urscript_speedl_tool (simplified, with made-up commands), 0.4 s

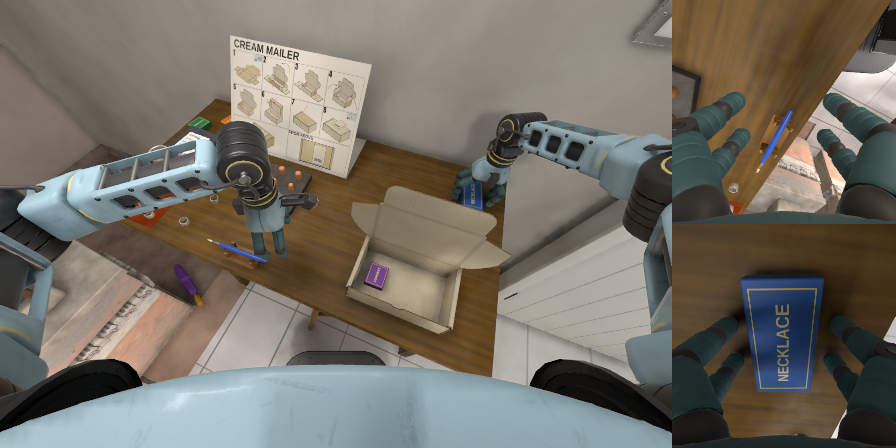R 393 564 449, 0 100 0, 96 0 -28, 76, tips 19 -46 131, 19 46 131, -19 46 131, -19 -46 131. L -124 455 253, 0 100 0, 6 0 -100, 64, tips 19 40 131, 19 -40 131, -19 -40 131, -19 40 131. Base. Head 0 58. Camera 581, 0 85 53, 100 0 0

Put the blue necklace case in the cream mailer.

right: speedl(in_tool([0.000, 0.000, 0.000, 0.00, 0.00, 0.00]), a=5)
right: rq_move(103)
right: set_thumb([0.000, 0.011, 0.002])
right: set_index([0.000, -0.013, 0.000])
right: set_middle([0.000, -0.016, 0.000])
right: set_ring([0.000, 0.011, 0.001])
left: speedl(in_tool([0.000, 0.000, 0.000, 0.00, 0.00, 0.00]), a=5)
left: rq_move(108)
left: set_thumb([0.000, 0.000, 0.000])
left: set_index([0.000, 0.000, 0.000])
left: set_middle([0.000, 0.000, 0.000])
left: set_ring([0.000, 0.000, 0.000])
set_base([0.000, 0.000, 0.000])
set_head([0.00, 0.00])
